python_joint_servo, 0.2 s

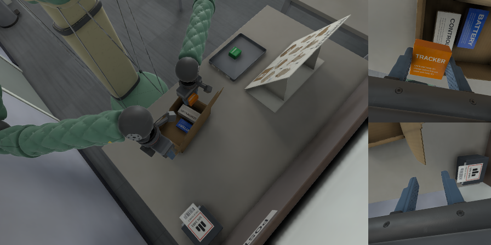R joints 30 45 -37 108 45 -90 -53, 753 -320 272, 25 1 -97, 97 2 25, 40. L joints 39 21 -68 98 43 -95 61, 646 -46 131, 0 0 -100, -7 -100 0, 53. Torso joints 924. Base. Camera 941 -374 929, -29 25 -93, 80 59 -9
right.servo_j([0.519, 0.792, -0.648, 1.891, 0.783, -1.574, -0.917])
right.gripper.move(0.040)
left.servo_j([0.679, 0.359, -1.182, 1.709, 0.750, -1.653, 1.071])
left.gripper.move(0.053)
torso.move(0.924)
base.move(0.000, 0.000, 0.000)

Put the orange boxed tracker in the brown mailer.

right.servo_j([0.519, 0.792, -0.649, 1.891, 0.782, -1.574, -0.917])
left.servo_j([0.678, 0.276, -1.196, 1.671, 0.718, -1.668, 1.134])
left.gripper.move(0.050)
torso.move(0.925)
